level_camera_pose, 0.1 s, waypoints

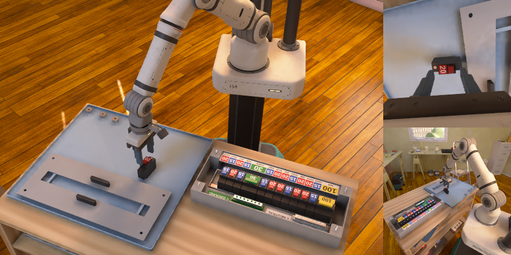R -171 1106 1058, 0 100 0, -50 0 -86, 52. Base. Camera 2003, -1 68 73, 100 2 0
R457777515500600500450500414052 B500500500

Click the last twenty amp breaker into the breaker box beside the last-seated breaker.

R457780515 B499500500
